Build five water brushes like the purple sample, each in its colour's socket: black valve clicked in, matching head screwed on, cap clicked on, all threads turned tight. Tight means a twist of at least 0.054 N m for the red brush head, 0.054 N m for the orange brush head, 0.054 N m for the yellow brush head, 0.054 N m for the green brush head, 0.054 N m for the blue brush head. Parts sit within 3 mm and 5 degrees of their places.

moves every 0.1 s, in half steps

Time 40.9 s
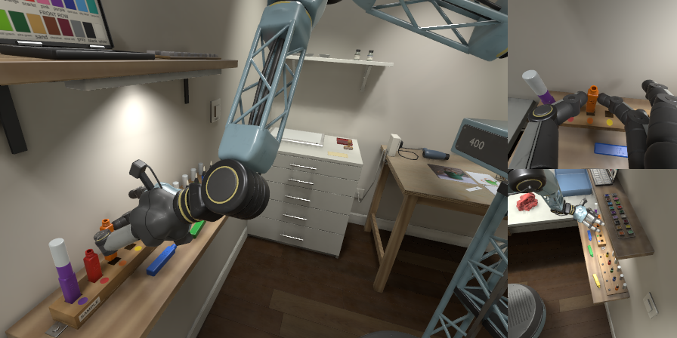C524 R444585351415548520523500597016t500479676i530595676m500519678r470596675e538460399

Ri500506497r500505497
Ri500505498m500494498r500504498
hold
R500500502
R502502500504500498500
R504504500510500498500
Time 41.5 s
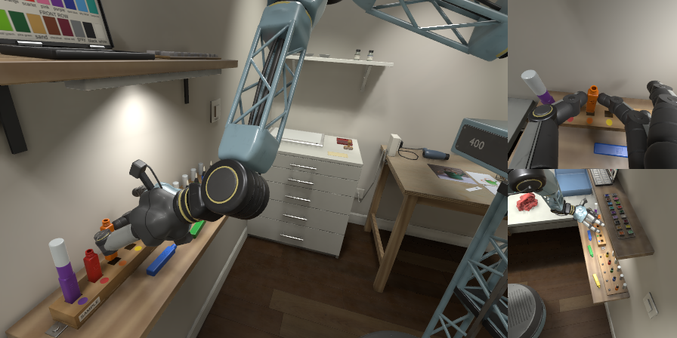C524 R444586352415549521523500597016t500479676i530602673m500519678r470601673e538460399

R504506496510500498500
R504508496i500501499r500501499
R502510498
R502516500
R500520498
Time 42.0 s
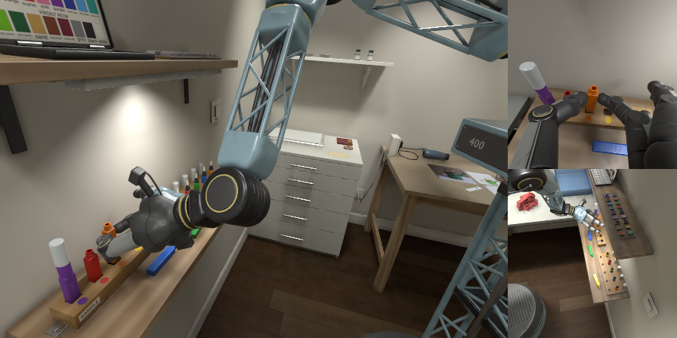C524 R444588351415548523523495597016t500479676i530602672m500519678r470602672e537461396

R500522498
R500520500
R502518500
R500516500
R500514500
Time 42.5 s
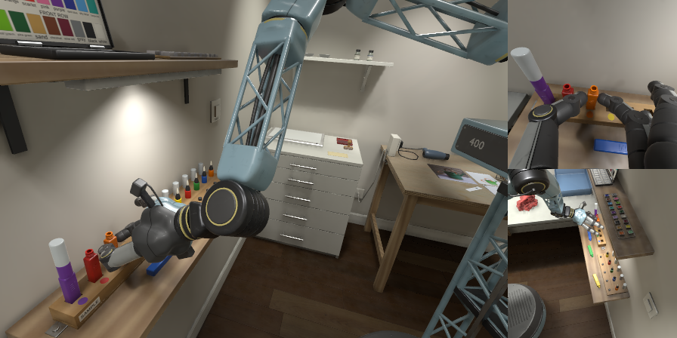C524 R444593351416549523523495597016t500479676i530603672m500519678r470602672e535466396

hold
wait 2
Rt500502499m500497499
Rt500499500m500501500
R500502500
Rt500499500m500501500
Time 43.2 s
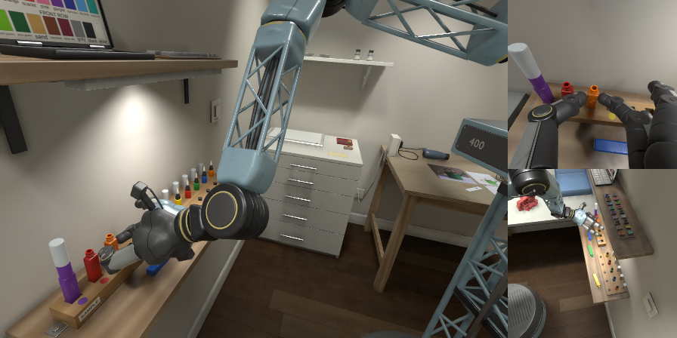C524 R444594351416548523523495597018t500479676i530603672m500520678r470602672e535466396

Rt500499500m500501500
R500498500
R514494496t500497500m500502500
R534488492i500504498r500504498
R550486514490508494500i500512492m500502500r500512493
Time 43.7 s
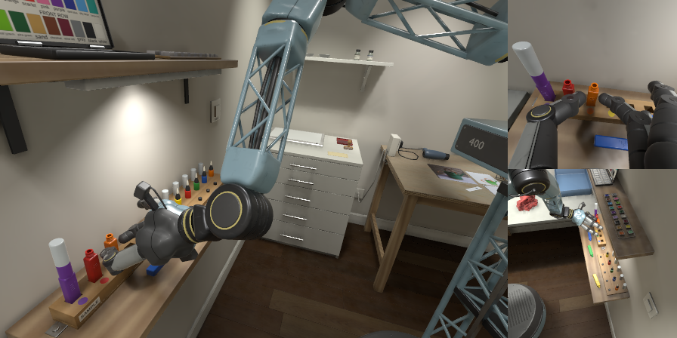C524 R446594350416548523523495597022t500477676i530603672m500521678r470602672e535465396

R556492548476518486500t500498500i500517489r500517489
R551496582464528480500i500516489r500516489e543464590
R549498598458534476500i500511492m500501500r500511492e555462606
R547500604456536474500i500506495r500506495e563460606
R545500608458536474500e569460602
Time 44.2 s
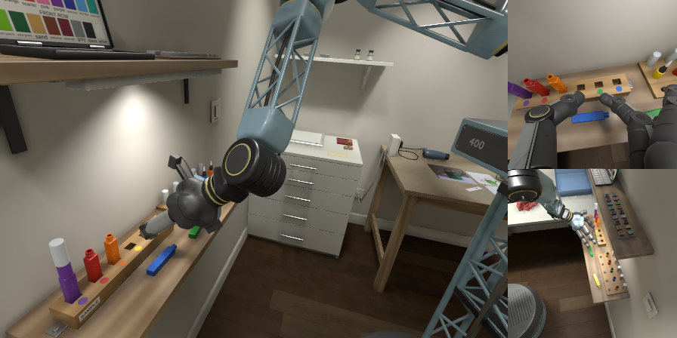C524 R460592369431568524546516587026t500474676i530623659m500523678r470623658e546456416

R543502610458534474500i500502498r500501498e573462597
R541502612458532474500r500503497e575464589
R541502614460532474500r500505496e573464579
R541504616460532476500
R537504606464530478500r500504496
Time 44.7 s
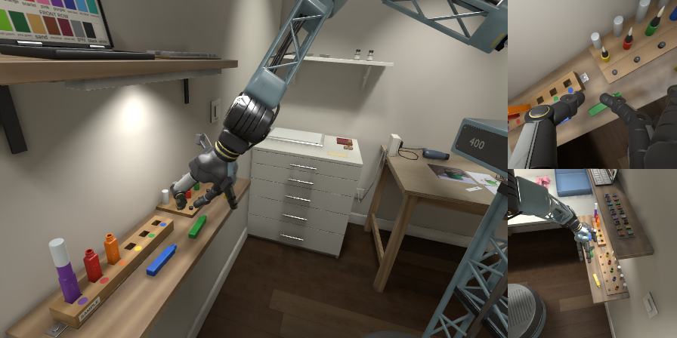C524 R471593393451586515571529565026t500474676i530624657m500523678r470623659e564448438

R533504594468526480500r500501499
R527502584470524482500e550496548
R525504584470524484500e556520566
R527506588472524484500e565544584
R529508588470524482500e575564597
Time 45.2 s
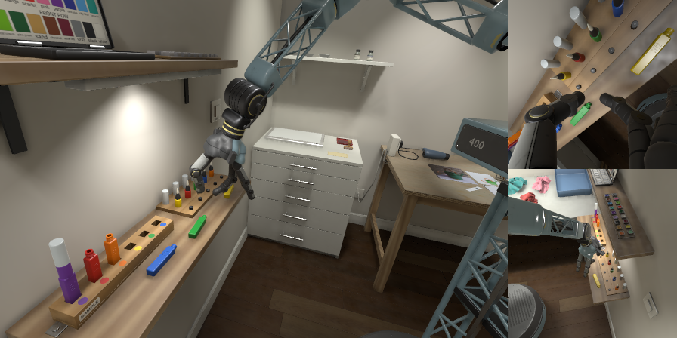C524 R479595419469595498589530535026t500474676i530624657m500523678r470625657e578449452

R533510594466526480500
R533512602462530478500
R535514608460532478500
R535514604460532478500
R533514594464530480500
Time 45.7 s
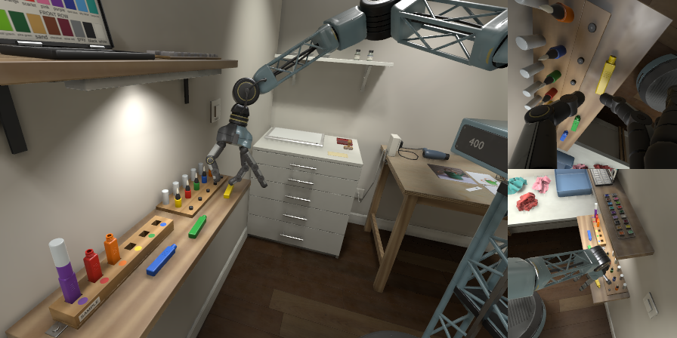C524 R488598443484595474598518503026t500474676i530624657m500523678r470625657e598472475

R527516576470524482500
R518520548482514490500
R508520524
R502512508
R500504502
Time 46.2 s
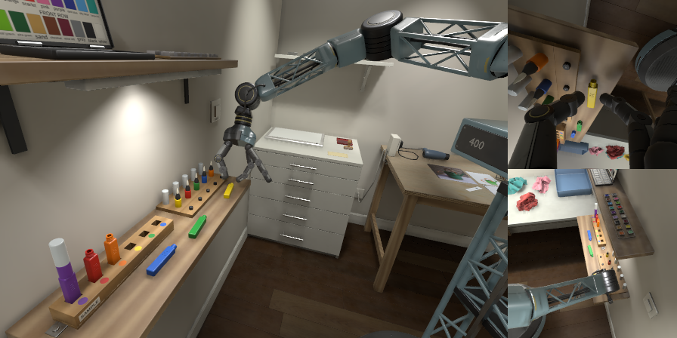C524 R492602455487592462599509490026t500474676i530624657m500524678r470625657e604484480

hold
hold
R500500498
hold
hold
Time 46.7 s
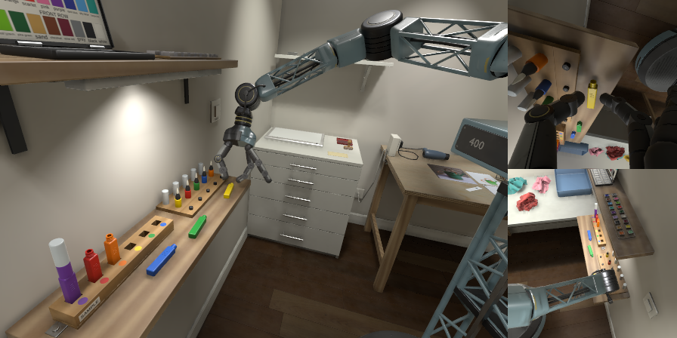C524 R492602455487592462599509490026t500474676i530624657m500524678r470625657e604484480

hold
hold
hold
R500498500
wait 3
R500508498500502498500
R500516496500504498500
R500524494
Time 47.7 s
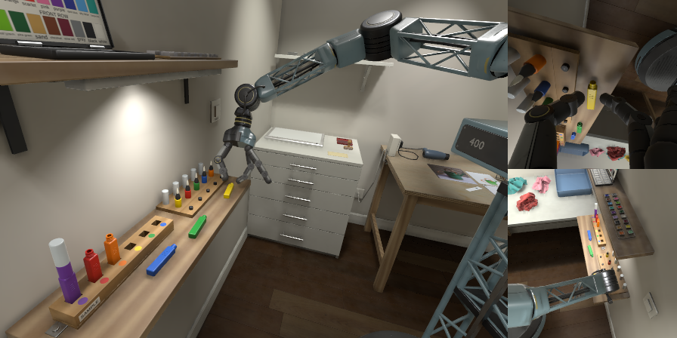C524 R492603454488592462599508488026t500474676i530624657m500523678r470625657e603484479

R500526494
R498524494
R498518496
hold
R500504500
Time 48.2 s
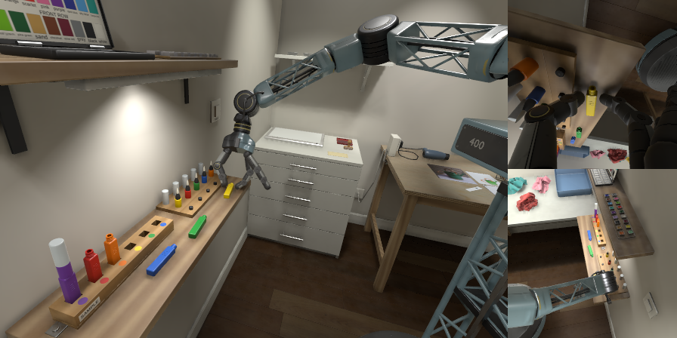C524 R492608453488592462599508488025t500474676i530624657m500523677r470625657e602487479

Rt500503500m500498501
Rt500505500m500497501
Rm500496501
Rt500505500m500495500
Rt500505500m500495500
Rt500501500m500499500
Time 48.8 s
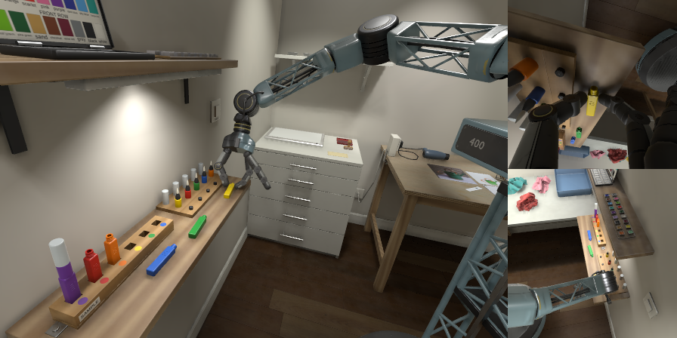C524 R492608453488592462599508488017t500480676i530624657m500520678r470625657e601487479

Rt500503498i500498501m500494498r500498502
Rt500506497i500493506m500489496r500494505
Rt500509496i500493506m500485494r500493506
Ri500492506m500486495r500493506
Ri500492506r500492506
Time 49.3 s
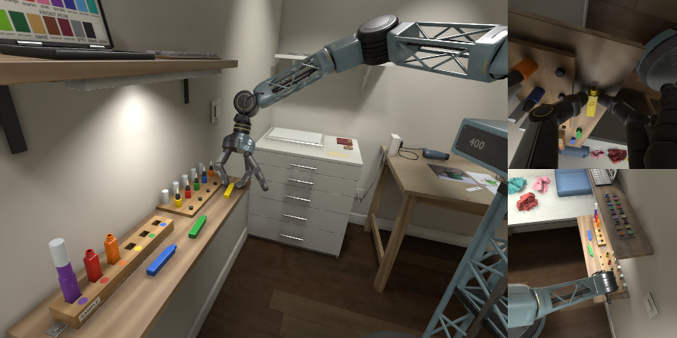C524 R492608453488592462599508488015t500481675i530617663m500519677r470619662e601487479

Ri500492506r500492506
Ri500492505r500492506
Ri500492505r500492505
Ri500492505r500493505
R500500500i500492505r500496503
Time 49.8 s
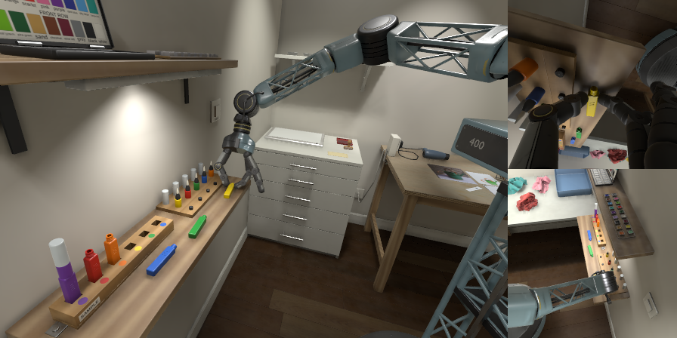C524 R492608453488592462599508488015t500481675i530605671m500519677r470607671e601487479

R500494500i500492504r500496502
R500486498i500493503r500501499
R496470490508494506500t500505499i500495502m500491498
R490458476518486512500t500503499m500495499r500507496
R478448448530476518500i500501500m500494498r500508495
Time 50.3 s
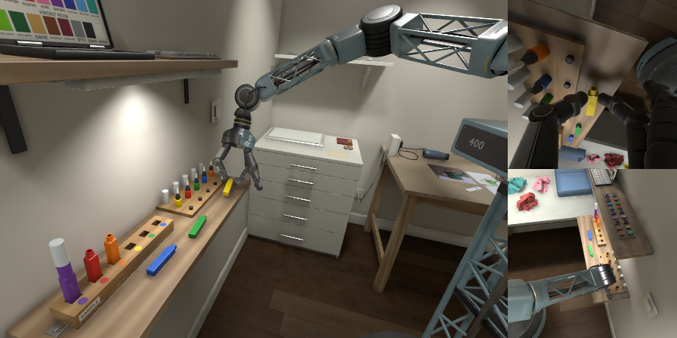C524 R491602450485594469599515495016t500480675i530596675m500519678r470604673e602481478

R468446426540472524500i500503498m500495498r500508495
R463448416542470526500t500504499m500493498
R465454418540470524500t500505498i500501500m500492497r500502499
R469462426536474522500t500506498i500498501m500490497
R473470434532478520500i500497502m500492497r500499501
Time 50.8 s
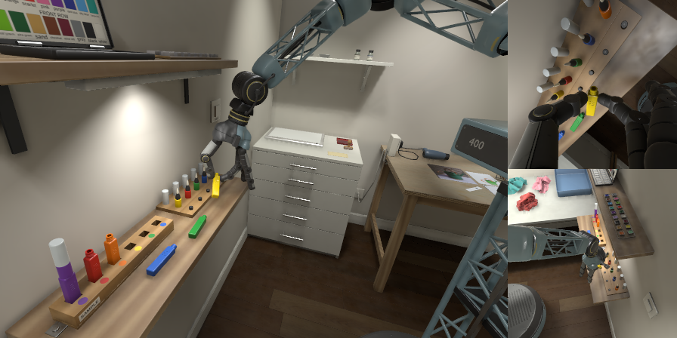C524 R482591433470595494592530525016t500480675i530599674m500519678r470609669e589451462

R476474438528480516500i500496502m500490497
R476476442526480516500m500492497r500498501
R476480444526480514500t500504499m500494498e447438406
R478482446524482514500i500502499r500502498e458464432
R478484446524482514500i500504498m500495499r500506496e478498478
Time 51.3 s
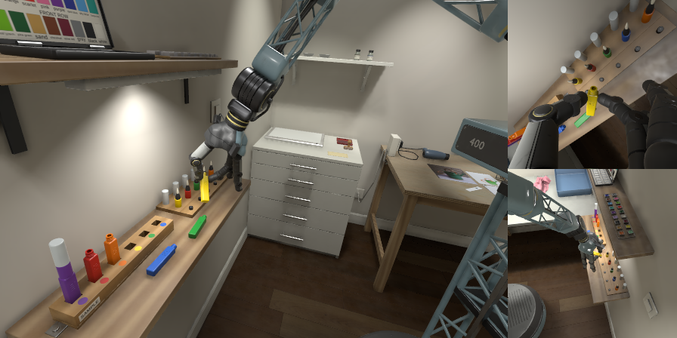C524 R476585417456589510580535549016t500480676i530596676m500519678r470603673e576434439

R476486444526482516500t500505498m500493498e488526510
R468484432532478520500t500506498i500501500m500492497r500505496e474536504
R459482412538472524500t500507497i500498501m500489496r500503498e456536484
R451484398540470526500t500508497m500488495r500502499e438538462
R449490396540470526500t500509497i500497501m500487495e428544448
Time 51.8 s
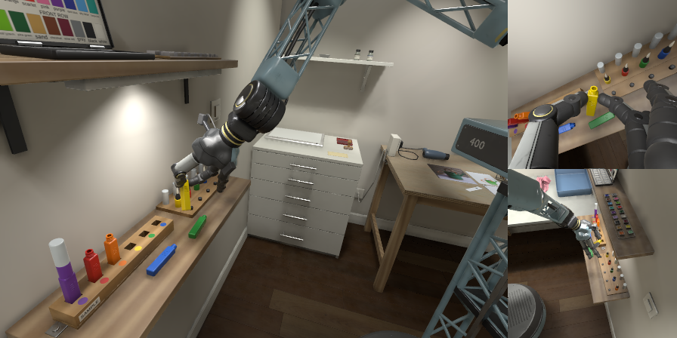C524 R467581400439576521562530572015t500480675i530597675m500519678r470606672e567441436

R447496396540472526500e422548437
R447502396540472526500m500487495
R445508396538472526500
R445512400536474524500
R453518410534476520500
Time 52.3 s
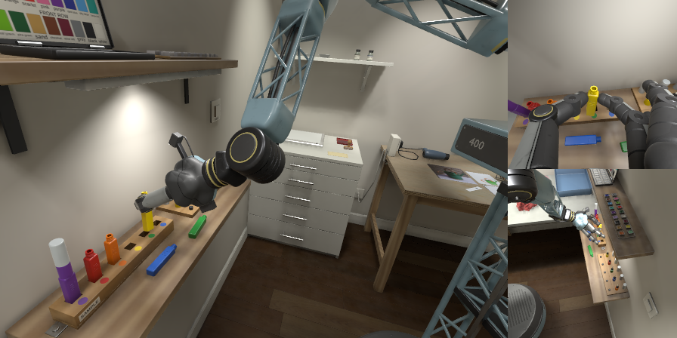C524 R452581371417551524535512593015t500480675i530595676m500519677r470609670e548454418

R461518426530478518500
R474520454522484514500
R486522480514490510500
R496514494508494506500
Rt500507497i500499500m500489496r500499500
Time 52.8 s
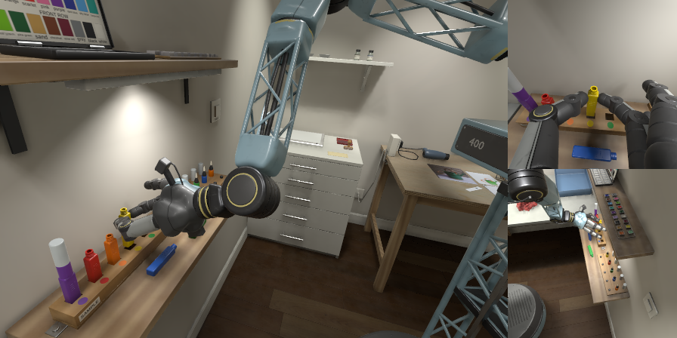C524 R447586362411539521523500597015t500480675i530595676m500519677r470608670e540463407

Rt500504499m500493498
R500500502t500503499i500503499m500495499
Ri500506498r500498501
Ri500506497m500494498r500497502
R502500502i500504498
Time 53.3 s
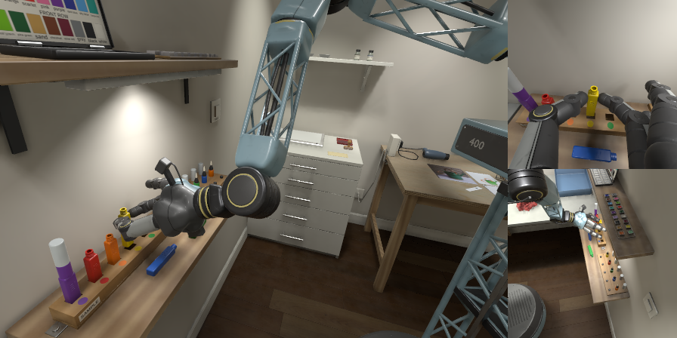C524 R447586362411539521523500597016t500480676i530599674m500519678r470605671e540463407

hold
R500500502
R500500500502500500500i500502499r500501499
R504502498506500500500
R506504498506500500500
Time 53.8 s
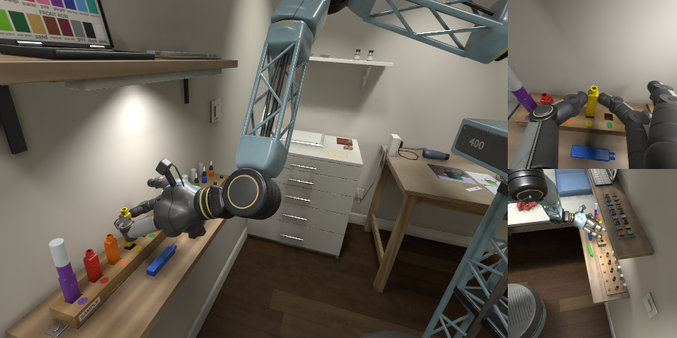C524 R447586362411539522523498597016t500480676i530602673m500519678r470605672e539463406

R506506498r500499500
R502510500
R500514500r500498501
R500520498
R502522498
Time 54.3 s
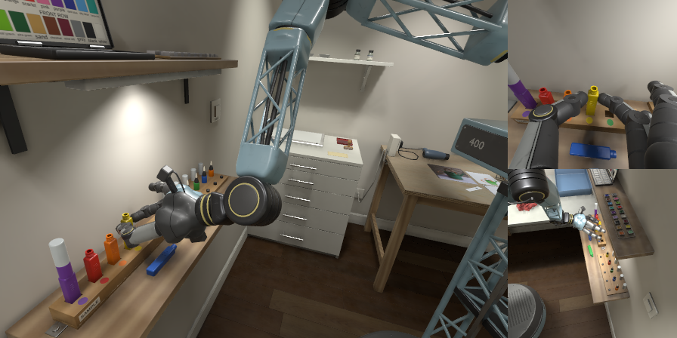C524 R448589362411539523523497597016t500480676i530602673m500519678r470603672e538466406

R502522498
R500518500
R500516500
R500514500
R500508500
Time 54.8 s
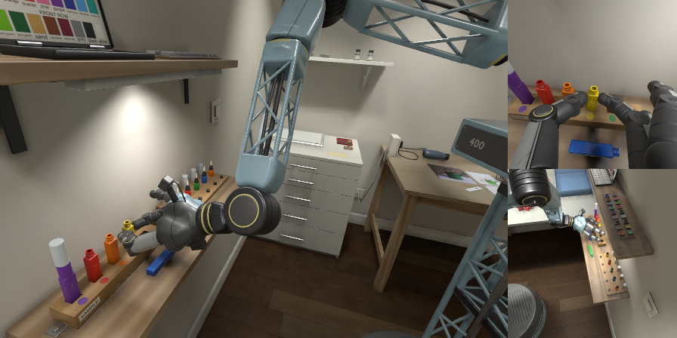C524 R448594362411538523523497597016t500480676i530602673m500519678r470603672e537470405

R500504500
Rt500504499m500493498r500499500
Rt500505498i500498501m500491497r500497501
Rt500506498i500495502m500490496r500495502
Rt500505498i500496502m500492497r500497502
Rt500501499i500501500m500497499r500501500
Rt500499500i500503499m500501500r500503499
Rm500501500
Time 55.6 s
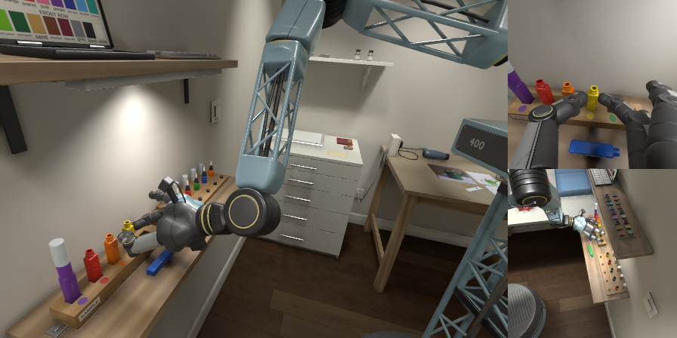C524 R448594362410538523523497597017t500480675i530601673m500520678r470600674e537471405

Rt500499500i500501499m500501500
Rt500498500m500501500
R504498500m500501500
R520494496t500497500m500503500
R538490494498502498500t500497500i500509495m500502500r500509495
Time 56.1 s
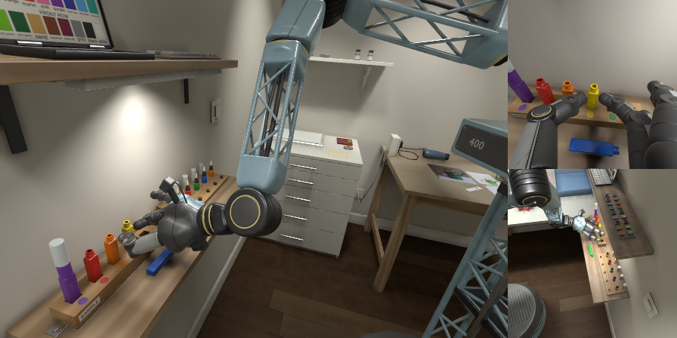C524 R448594362411539523523497597021t500478675i530602673m500521678r470602673e537470405

R546492504482512488500i500515490r500516490
R546496522464526478500t500498500i500517488r500516489
R546500542450536470500i500513491r500513490e545466580
R548500554444540466500i500508494r500509493e559460596
R546502558440542464500i500505496r500506495e565462598
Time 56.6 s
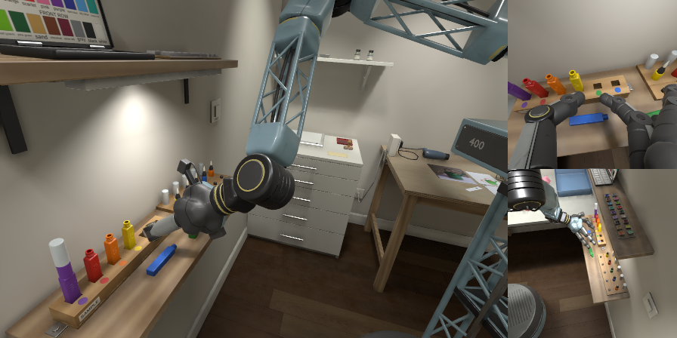C524 R461594368425562526546519587025t500475676i530622659m500523678r470621660e545463419

R542500556440542464500i500502498e567462588
R536502552442540466500i500505496r500501499e565470580
R530504550444538466500r500501499e562476570
R524504548448536468500i500503497r500501499e554484560
R518504544452532472500e548496556
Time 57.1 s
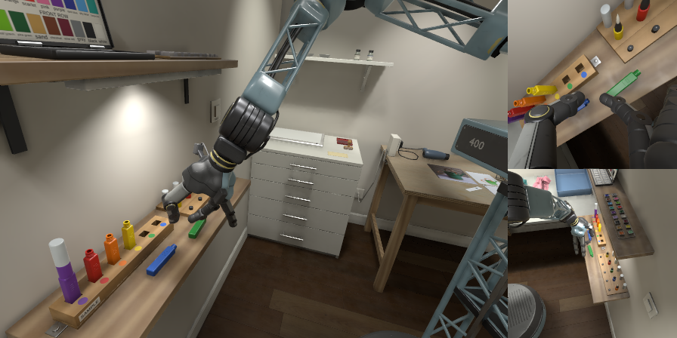C524 R471595381454588510579535551026t500475676i530625657m500523678r470624657e560456438

R516504540456530474500e546512558
R512506542456530474500e546532566
R510508544456530474500e549556576
R510510546456530474500e553580584
R512516552452532472500
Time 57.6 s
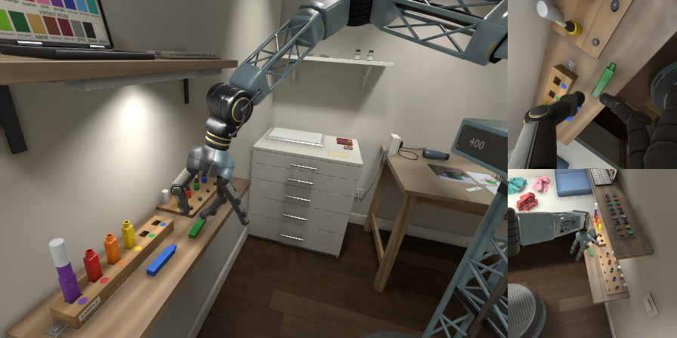C524 R475597391475596485595527515026t500474676i530624657m500523678r470625657e572466455

R512516554448534472500
R510516550450534474500
R506516540458528478500
R502518522472518484500
R500520506484510490500
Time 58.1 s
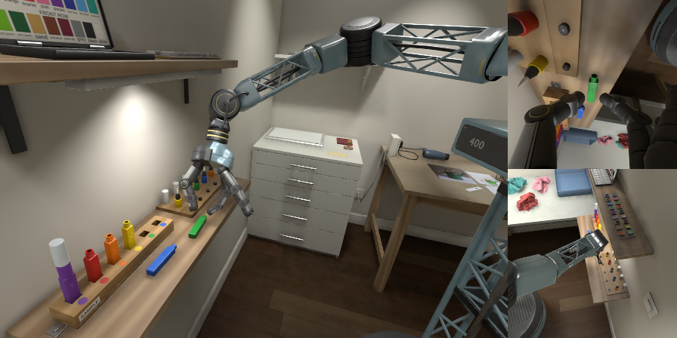C524 R477600401487588455599506484026t500474676i530624657m500523678r470625657e584491470

R500512500
hold
R500500502
hold
hold
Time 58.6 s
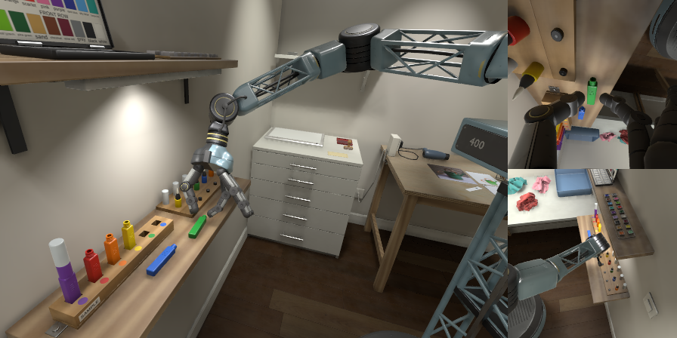C524 R477602401488587453598504482026t500474676i530624657m500523678r470625657e585494471

R500498498
hold
hold
hold
R500508496
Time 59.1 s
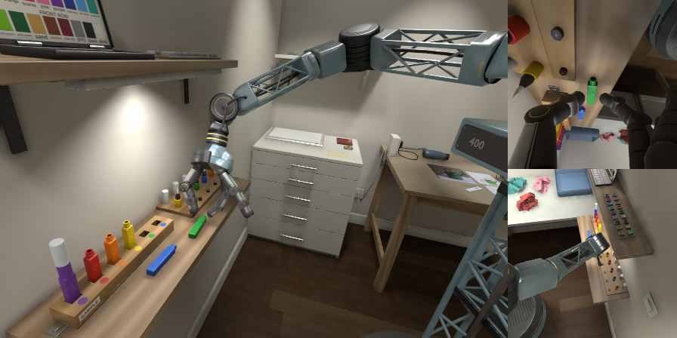C524 R477602401488587453598504482026t500474676i530624657m500523678r470625657e584494471

R500516492500502500500
R500524490
R498524490
R498522492
R498516494
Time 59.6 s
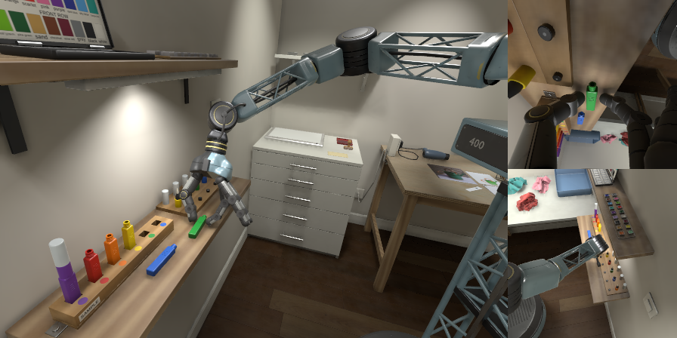C524 R477607399488587453598504481026t500474676i530624657m500523678r470625657e583496470

R500508498
hold
Rt500503500m500497500
Rt500504500m500496500
Rt500504500
Rt500504500m500496500
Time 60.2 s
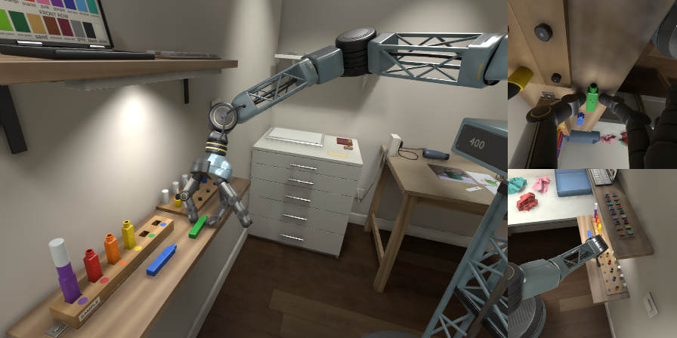C524 R477608399488587453598503481020t500477676i530624657m500520678r470625657e582497469

Rt500504500m500496500
Rt500499500m500500501
Rt500502499i500499501m500495498r500499501
Rt500506497i500493506m500490496r500493506
Rt500509497m500486495
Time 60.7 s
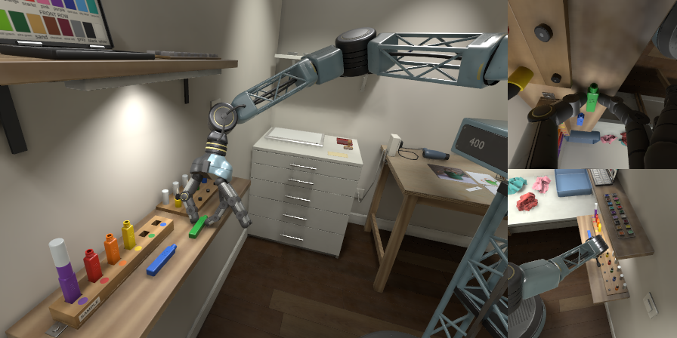C524 R477608399488587453598503481016t500479675i530621660m500519677r470621660e582497469

Ri500492506r500492506
Rt500505499i500492506m500492498r500492506
Rt500502499i500492506m500496499r500492506
Rt500503499i500492505r500492505
Ri500492505r500492505
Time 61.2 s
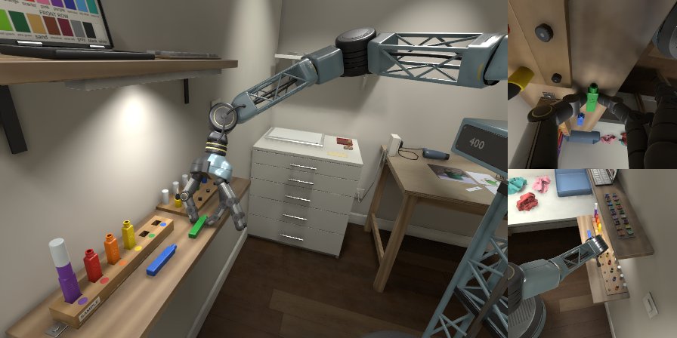C524 R477608399488587453598504481016t500479675i530611668m500518677r470611668e582497469

Ri500493504m500496499r500493504
Ri500494503r500494504
R500494498r500496502
R500484498502498500500
R498468496508492506500
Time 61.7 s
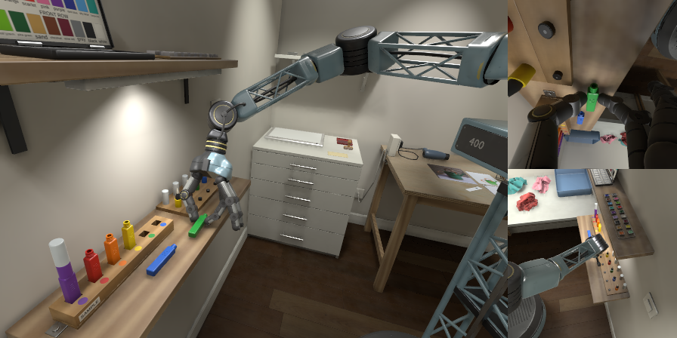C524 R477606399488588454598504482017t500479675i530602672m500519678r470602673e582496469

R494456492518484512500
R484448482534474520500
R476448472546466526500t500505499m500493498
R472452468552460530500i500500501m500494498r500499501
R474458470554458532500t500506498i500498501m500492497r500498501
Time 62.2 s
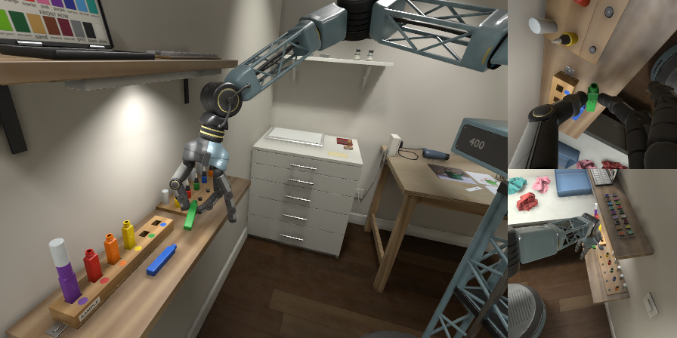C524 R471594394477595480596526514016t500480676i530602672m500519678r470602673e575472460

R476462474554460530500t500506498i500496502m500490497r500496502e453384410
R478466474550462528500t500507497i500494503m500489496r500495503
R480472474548464528500t500508497m500487495r500495502
R480474474546466528500i500496502r500496502e464446428
R478478472546466528500m500487495e466470442
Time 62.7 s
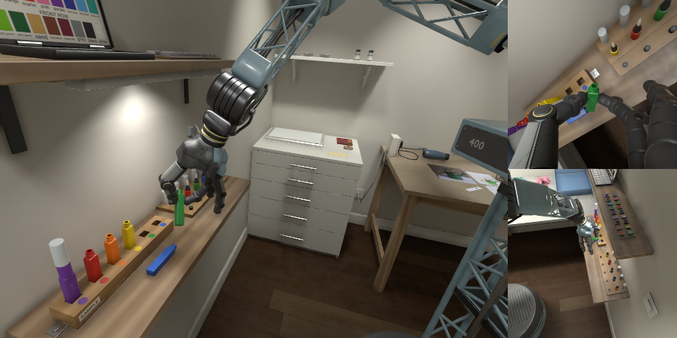C524 R465587388455589509576533556015t500480675i530596676m500518677r470596676e565449439

R474480472548464528500t500508497e466492452
R470486470550462530500e462508456
R464490464552462532500e456522456
R460498460554460534500e448534452
R456506458552460532500e444548450
